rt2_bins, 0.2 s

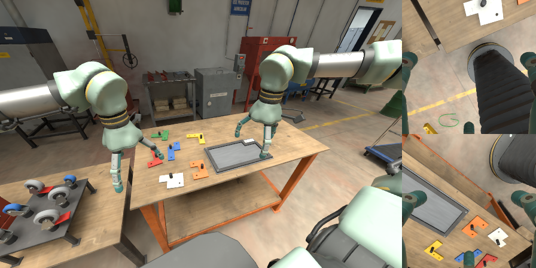R 365 -373 285, 0 0 -100, -3 100 0, 124, tips 0 -70 147, 61 35 147, -61 35 147. L 452 33 261, 0 0 -100, 0 -100 0, 142, tips 0 82 147, 71 -41 147, -71 -41 147. Base. Head -24 35. Camera 106 -38 583, 74 -34 -58, -41 -91 0

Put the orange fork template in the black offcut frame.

0 110 111 98 127 127 143 60 128 131 128 122 125 128 134 125 128 128 128 128 128 128 128 0 128 128 128 128 128 128 128 128 128 128 128 128 128 128
